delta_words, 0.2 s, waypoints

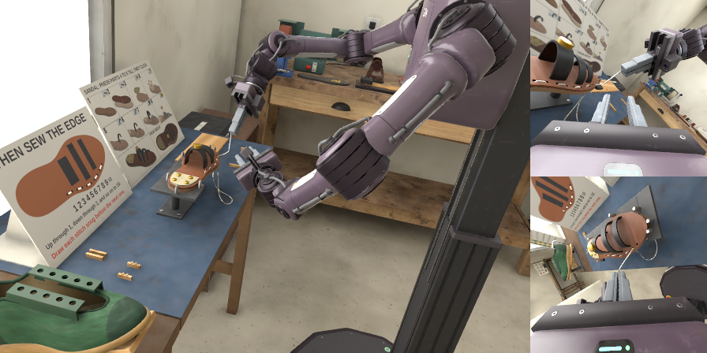R -23 447 1170, -28 73 -62, 39 68 63, 1. L 16 492 1109, -37 5 93, 76 -57 33, 29. Base. Camera 646, 6 44 89, 99 -14 0

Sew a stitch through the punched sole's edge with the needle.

R right 5 away 2 tipnear 9 cw 3 tipright 1 close 1 L right 1 up 7 away 5 tipaway 5 cw 6 tipright 2 B500500500
